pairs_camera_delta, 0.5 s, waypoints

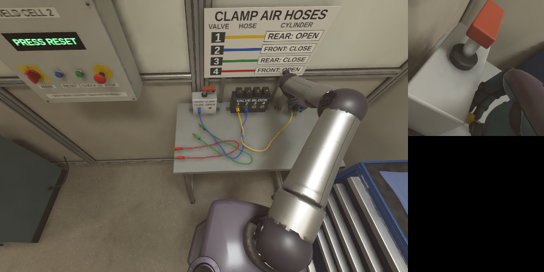R 479 -146 928, 0 47 88, 100 -1 0, 5, tips 6 33 124, 24 55 125, 7 52 125, -10 43 56, -22 41 51. Base. Camera 762, 0 -54 -84

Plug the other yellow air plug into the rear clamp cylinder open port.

position x=-2 y=+5 z=-3 rotation rx=+0.7 ry=-0.1 rz=+0.0 grip=-5 thumb thumb_x=+10 thumb_y=+20 thumb_z=-6 index index_x=-2 index_y=-8 index_z=-3 middle middle_x=-1 middle_y=-7 middle_z=-4 ring ring_x=+0 ring_y=+0 ring_z=+0 little little_x=+0 little_y=+0 little_z=+0 | base forward=+1 left=+0 turn_left=+0.1
